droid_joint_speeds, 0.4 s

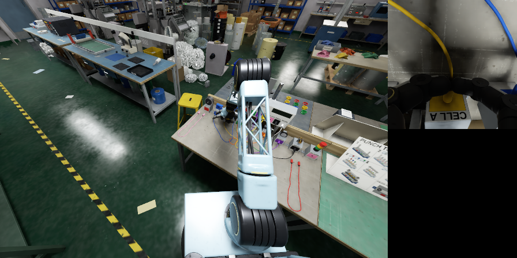R joints 4 53 -8 92 18 21 -80, 843 -129 42, 25 -3 -97, 55 82 12, 0, tips 0 -15 158, 30 106 171, 0 8 160, -30 105 171. Torso joints 543. Base. Camera 17 200 901, 65 -3 -76, -5 -100 0

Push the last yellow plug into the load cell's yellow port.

[0.00, 0.00, 0.00, -0.01, 0.00, 0.01, 0.00, 1.00, 0.000, 0.007, -0.003, 0.000, -0.006, 0.003, 0.000, -0.010, -0.006, 0.000, -0.007, 0.005, 0.000, 0.000, 0.000, 0.000]
